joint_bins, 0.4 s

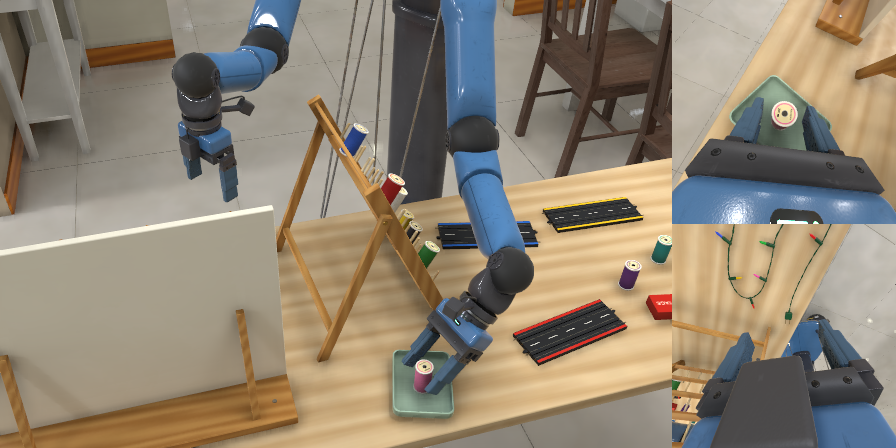R joints -26 47 68 0 -115 26, 611 48 196, 0 0 -100, 0 -100 0, 94. L joints 46 29 61 42 -71 109, 597 546 42, 68 -21 -71, -29 -96 0, 56. Torso joints 656. Base. Camera 1230 937 985, -56 -52 -65, -68 74 0

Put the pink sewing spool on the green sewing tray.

128 128 129 128 128 128 255 134 122 152 126 111 136 152 128 128 128 128
